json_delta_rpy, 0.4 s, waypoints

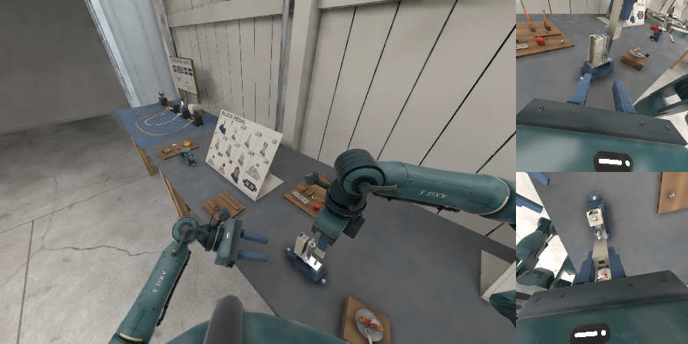R 318 -206 167, 1 1 -100, 57 -82 0, 23. L 359 -62 94, -17 -93 -34, -98 19 -2, 40. Base. Camera 115 -12 548, 79 -11 -60, -14 -99 0

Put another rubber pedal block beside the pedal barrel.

{"right": {"position": {"x": -0.4, "y": 0.1, "z": -30.2}, "grip": 0.00}, "left": {"position": {"x": -0.2, "y": 0.3, "z": 0.1}}}
